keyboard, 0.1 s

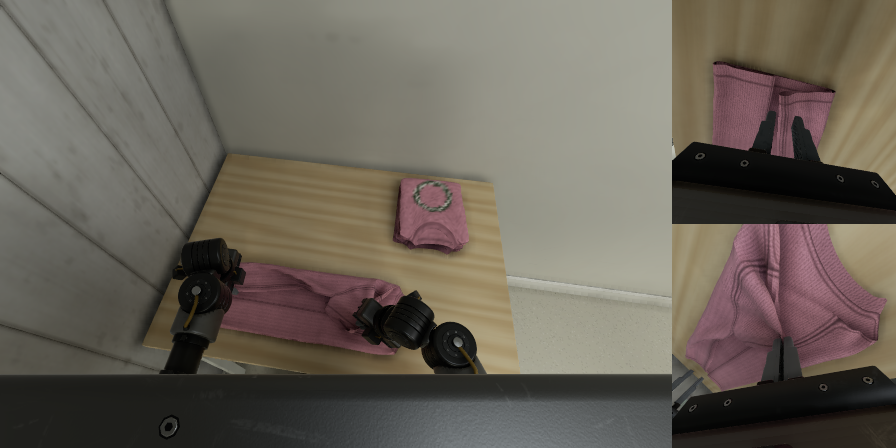R 65 784 205, -34 91 23, 74 41 -53, 2. L -258 773 299, -2 99 12, 13 -11 98, 24. Base. Head 0 58. Camera 826, 0 85 53, 100 0 0

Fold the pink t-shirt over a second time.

R> x2 L> f6 w1 k2 q1
